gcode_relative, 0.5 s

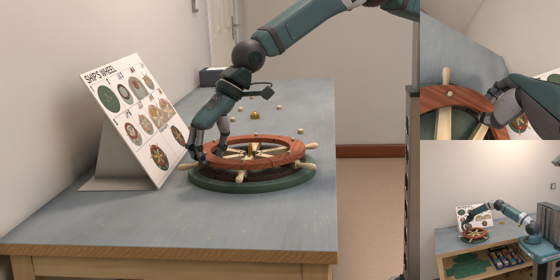R 484 -621 64, -10 -7 -99, 68 -74 -2, 28, tips 15 24 124, 24 68 125, 7 68 125. Base. Camera 1670 -349 417, -94 -22 -25, -20 98 -7

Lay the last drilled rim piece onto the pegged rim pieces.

G91 G1 X-0.2 Y-0.6 Z-2.5 A0.0 B0.0 C0.0 S38.5
M100 (thumb) -1.6 -22.2 4.0
M100 (index) 0.9 14.0 2.3
M100 (middle) 0.4 13.8 2.9
